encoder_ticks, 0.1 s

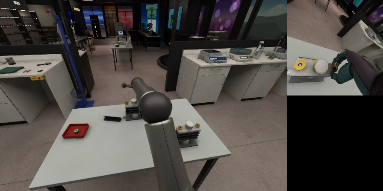R joints -7 39 -11 66 -16 44 39, 725 -33 154, -1 0 -100, 87 -50 -1, 23, tips 14 29 123, 24 67 125, 5 67 125, -10 40 60, -21 39 54. Torso joints 586. Base. Camera 29 131 672, 81 -22 -54, -26 -97 0
1970,2496,1928,2796,1869,2551,2487,23,14,29,123,24,67,125,5,67,125,-10,40,60,-21,39,54,586,0,0,2048

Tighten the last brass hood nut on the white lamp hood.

2186,2487,2180,2814,1981,2483,2017,25,14,28,123,24,67,125,5,67,125,-10,40,60,-21,39,54,586,0,0,2048
